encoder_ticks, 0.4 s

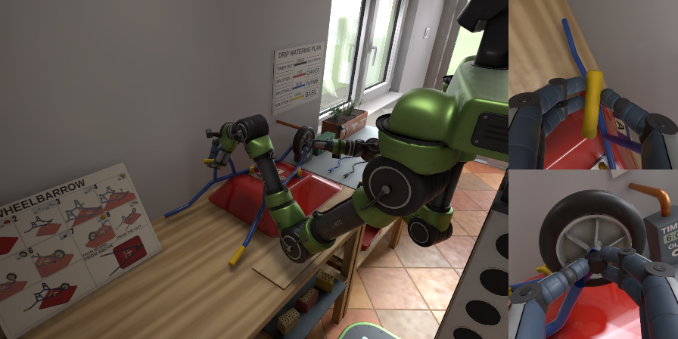R joints 24 -8 131 -104 63 -123, 574 -280 178, 98 -2 -20, -9 -94 -33, 10, tips 0 -12 143, 12 15 146, -12 15 147. L joints -9 31 114 3 -79 151, 700 155 224, 53 19 -83, 76 -53 37, 15, tips 0 16 145, 12 -17 146, -12 -16 146. Torso joints 462. Base. Camera -49 811 730, 57 -67 -48, -76 -66 1
2325,1955,3535,867,2768,653,10,0,-12,143,12,15,146,-12,15,147,1945,2400,3350,2080,1155,3762,15,0,16,145,12,-17,146,-12,-16,146,462,0,0,2048

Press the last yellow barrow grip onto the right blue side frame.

2328,1955,3534,868,2772,654,0,0,15,126,12,-7,137,-12,-11,134,2057,2591,2948,2104,1083,3839,12,0,15,145,12,-16,145,-12,-14,146,462,0,0,2048
